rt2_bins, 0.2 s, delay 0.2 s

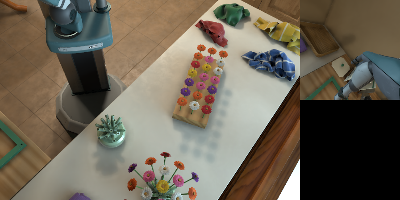R 589 -331 396, 0 1 -100, 83 -56 0, 72, tips 15 -12 123, 15 105 124, 6 43 75. Base. Camera 1047 192 1177, -49 11 -87, 18 98 3

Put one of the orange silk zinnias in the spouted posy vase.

0 126 144 124 130 126 130 83 128 133 129 128 119 129 128 128 128 128 128 128
